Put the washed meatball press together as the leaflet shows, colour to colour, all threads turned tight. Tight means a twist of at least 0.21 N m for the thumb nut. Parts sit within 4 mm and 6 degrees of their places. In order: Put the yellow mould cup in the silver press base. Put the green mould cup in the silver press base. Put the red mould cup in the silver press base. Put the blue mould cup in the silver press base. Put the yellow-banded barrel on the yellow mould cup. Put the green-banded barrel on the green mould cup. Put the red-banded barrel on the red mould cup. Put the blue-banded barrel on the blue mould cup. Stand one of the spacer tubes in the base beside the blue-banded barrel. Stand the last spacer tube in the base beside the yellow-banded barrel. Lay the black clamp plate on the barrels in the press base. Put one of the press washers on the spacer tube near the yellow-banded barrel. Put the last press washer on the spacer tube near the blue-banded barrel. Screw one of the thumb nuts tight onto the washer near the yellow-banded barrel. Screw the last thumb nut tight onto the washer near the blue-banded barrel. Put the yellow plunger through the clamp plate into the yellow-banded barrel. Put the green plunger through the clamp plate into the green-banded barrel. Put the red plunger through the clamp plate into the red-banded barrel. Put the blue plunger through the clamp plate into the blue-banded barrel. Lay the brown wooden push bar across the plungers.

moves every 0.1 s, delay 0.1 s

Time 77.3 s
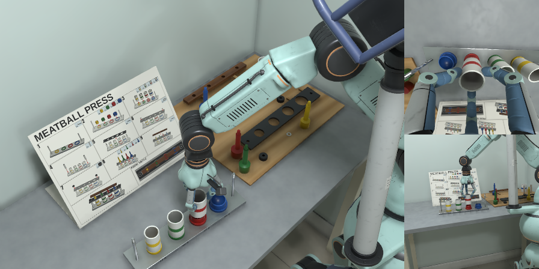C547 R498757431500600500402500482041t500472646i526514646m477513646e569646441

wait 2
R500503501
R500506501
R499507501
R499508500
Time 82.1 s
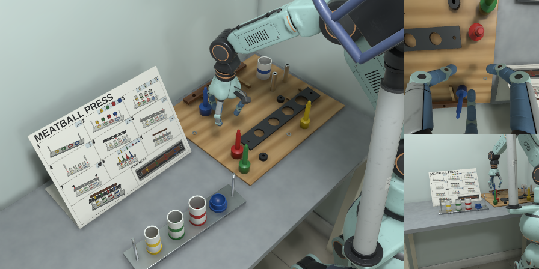C547 R520756514500600500402500482063t500460646i534520646m466519646e582647474

R523501548
R524501548
R524500548
R525501547
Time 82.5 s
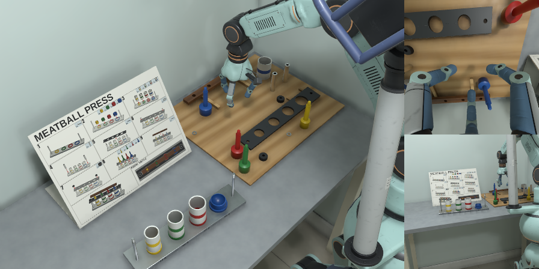C547 R530756535500600500402500483063t500460646i534520646m466519646e585650483

R525500548
R525501548
R525501547
R525501546
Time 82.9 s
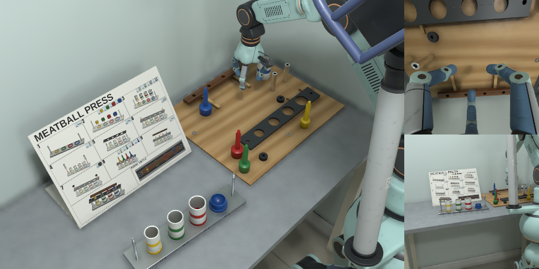C547 R541756555500600500401500483063t500460646i534520646m466519646e589656493

R524500547
R524500547
R524501546
R522501542
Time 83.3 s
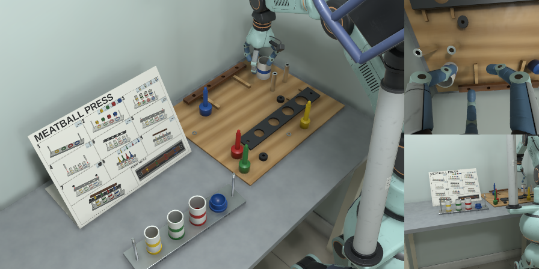C547 R552756576500600499401500483063t500460646i534520646m466519646e592667504

R519501537
R514501527
R510501518
R505500509
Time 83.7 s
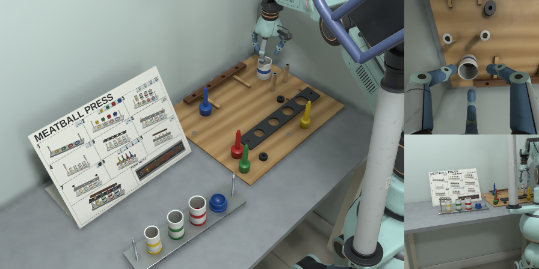C547 R558757588500600500401500483063t500460646i534520646m466519646e594675510

hold
hold
hold
hold
R499508500
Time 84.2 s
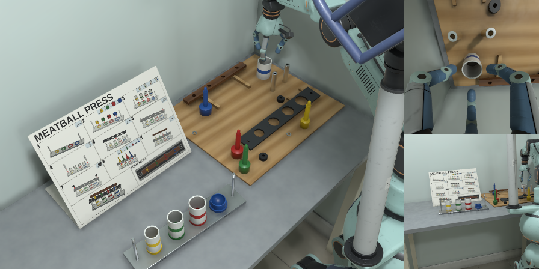C547 R559757589500600500401500483063t500460646i534520646m466519646e595677512

R498517501
R498523501
R499523501
R500518500
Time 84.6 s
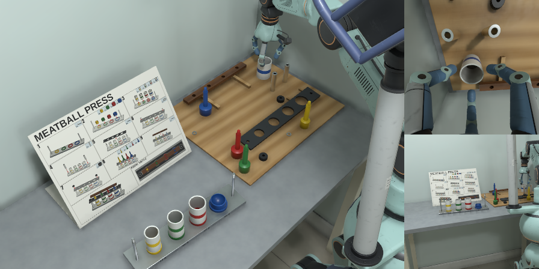C547 R558764589500600500401500483063t500460646i534520646m466519646e594680513

R500512500
R500506500
hold
hold
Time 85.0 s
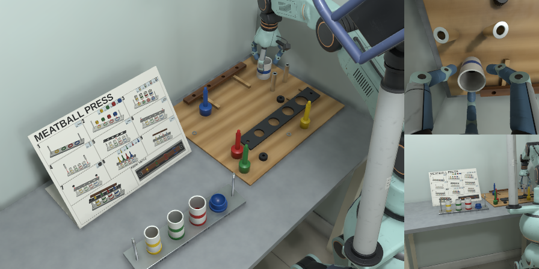C547 R558769589500600500401500483063t500460646i534520646m466519646e593683513

hold
Rt500504500i496498500m504498500
hold
Rt500504500i496498500m504498500
Rt500504500i496498500m504498500
Rt500504500i496498500m504498500
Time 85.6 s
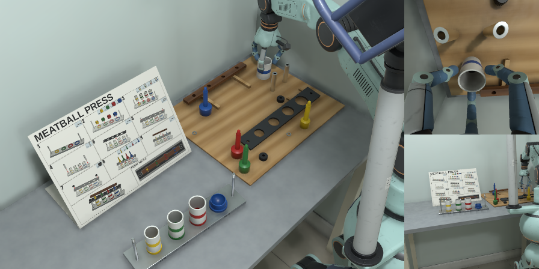C547 R558769589500600500401500483056t500464646i531518646m469518646e594683513

Rt500504500i496498500m504498500
Rt500504500i496498500m504498500
Rt500500501i499499500m501499500
Rt500506498i491495497m509495497
Rt500512496i484490493m516490493
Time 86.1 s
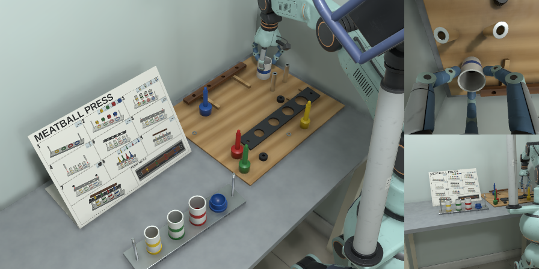C547 R558768589500600500401500483048t500468647i528516647m473516647e593682513

Rt500516494i479488491m521488491
hold
R500494499
R499484499
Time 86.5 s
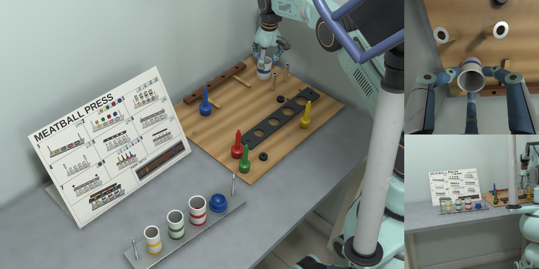C547 R558768589500600500401500483045t500469646i526515646m474515646e594682513

R494478491
R486479477
R479483465
R474487457
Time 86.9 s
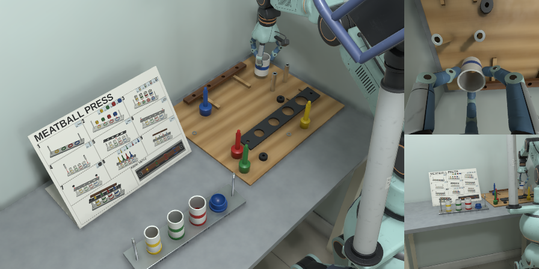C547 R554760583500600500401500483045t500469646i526515646m474515646e593675509

R472490453
R471492453
R471492453
R472491454
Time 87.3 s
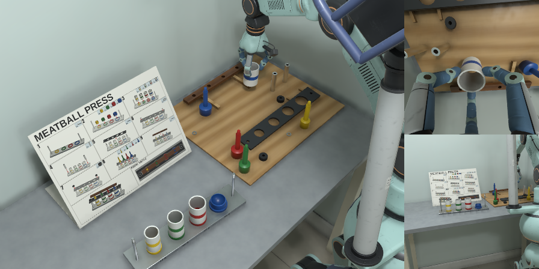C547 R540755560500600501401500483045t500469646i526515646m474515646e588659495

R472491454499499500500
R471492453
R472492453
R473492453
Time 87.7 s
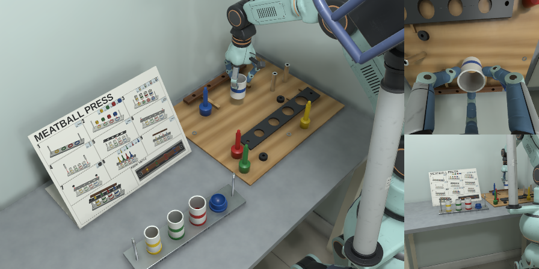C547 R528752540500600501402500482045t500469646i526515646m474515646e585652484

R475492453
R476493452
R477493451
R478494450499499500500
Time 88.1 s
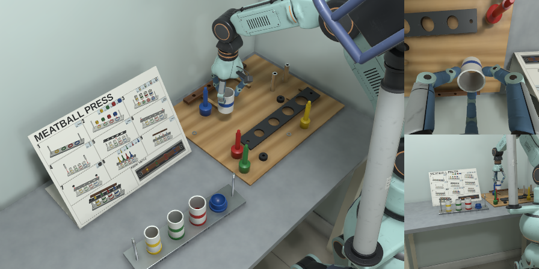C547 R519749521500600501402500482045t500469646i526515646m474515646e583648477

R481494449
R484495449
R486496448
R489497446
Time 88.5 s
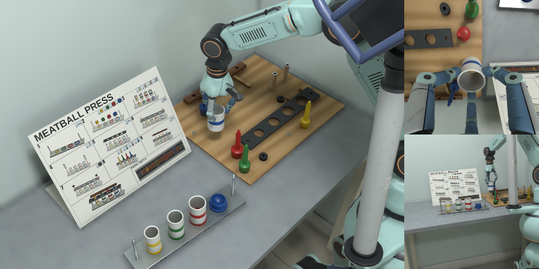C547 R510746496500600501402500481045t500469646i526515646m474515646e581643465

R493498446
R498500446
R502501444
R505501445499499500500
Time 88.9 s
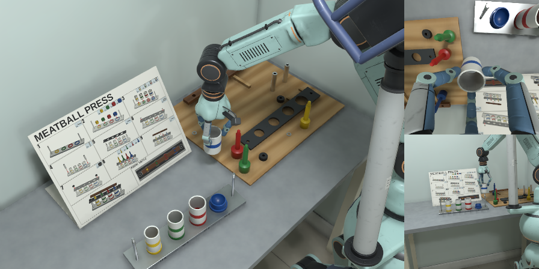C547 R508746475500600501402500481045t500469646i526515646m474515646e582640459

R507503445
R507503445
R506509451
R505518463
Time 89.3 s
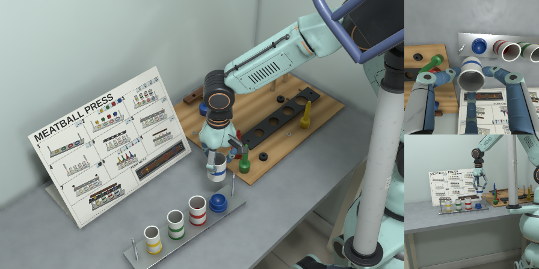C547 R511748449500600501402500480045t500469646i526515646m474515646e584636449

R503524475
R501522489
R501514497
R500506500
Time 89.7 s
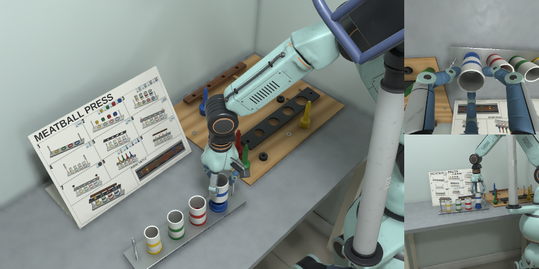C547 R512757442500600500402500480045t500469646i526515646m474515646e579639447

R500501501
hold
hold
hold
R500503500t500516494i481490492
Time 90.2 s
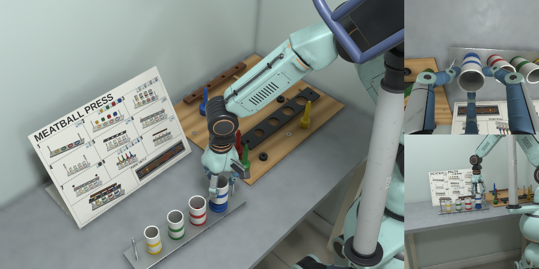C547 R512757442500600500402500480045t500469646i526515646m474515646e579639447

R499506500
R499507501
R499507501
R500508500
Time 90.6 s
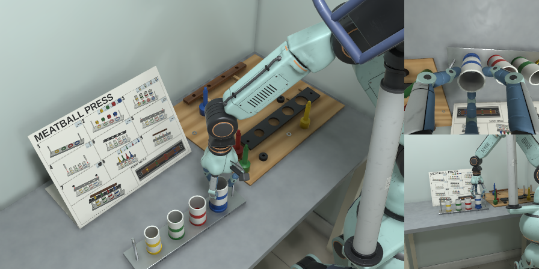C547 R512760442500600500402500480045t500469646i526515646m474515646e578640447

R500508500
R500509500
R500509500
R500508500
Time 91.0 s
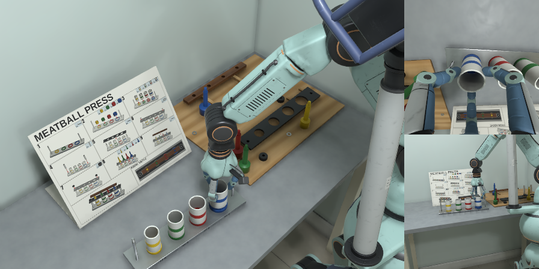C547 R512763442500600500402500480045t500469646i526515646m474515646e576641447

R501505500
R501503500
R500501500
hold
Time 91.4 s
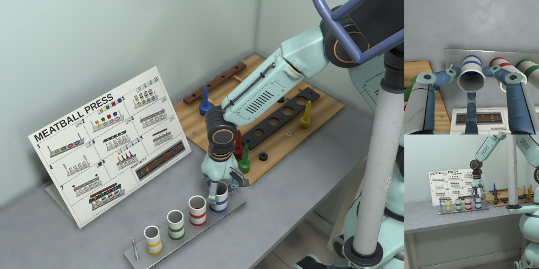C547 R512765442500600500402500480045t500469646i527515646m474515646e575642447

hold
Rt500508498i490494497m510494497
Rt500501500i499500500m501500500
Rt500498500i502501500m498501500
Rt500496500i503502500m497502500
Rt500494500i505503500m494503500
Rt500494500i505503500m494503500
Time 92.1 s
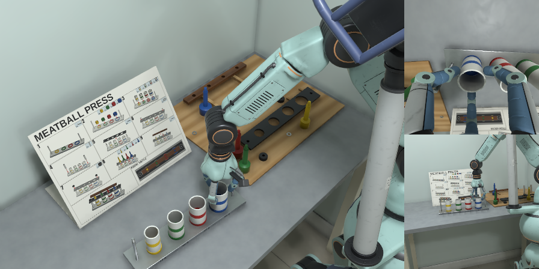C547 R512765442500600500402500480053t500465646i530517646m470517646e575642447

Rt500497500i503502500m496502500
hold
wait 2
R500495500
R500487500
